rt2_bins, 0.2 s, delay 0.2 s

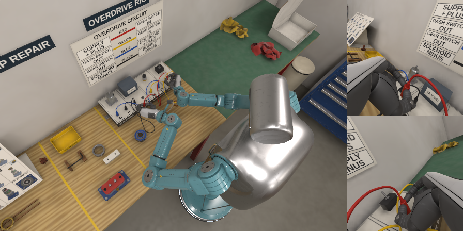R 671 -98 87, 90 19 -38, 23 -97 4, 2, tips 18 34 107, 18 57 108, 7 45 62. L 577 157 156, 82 -35 -46, -42 -91 -6, 2, tips 17 -34 106, 18 -58 108, 7 -45 63. Base. Camera 75 499 1141, 30 -37 -88, -68 -73 8

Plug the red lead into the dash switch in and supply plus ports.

0 129 128 123 128 128 128 255 128 128 128 128 128 129 128 128 128 128 128 128 128 128 128 255 128 128 128 128 128 128 128 128 128 128 128 128
